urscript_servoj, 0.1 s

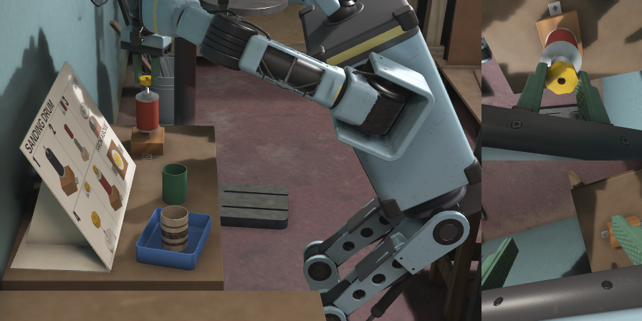R joints 154 39 -88 109 -56 103 -105, 401 -161 284, 0 0 -100, 0 100 0, 110. L joints 142 4 -103 62 -65 91 124, 577 5 184, 0 0 -100, 93 -38 0, 34. Torso joints 369. Camera 365 1787 929, -1 -88 -47, -100 -1 4
servoj([2.6955, 0.6836, -1.5348, 1.9070, -0.9789, 1.7940, -1.8410]) # right
rq_move(0) # right
servoj([2.4869, 0.0636, -1.7958, 1.0754, -1.1271, 1.5908, 2.1573]) # left
rq_move(177) # left
set_torso([0.369])

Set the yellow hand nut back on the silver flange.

servoj([2.4838, 0.0673, -1.7973, 1.0862, -1.1292, 1.5845, 2.1625]) # left
rq_move(255) # left
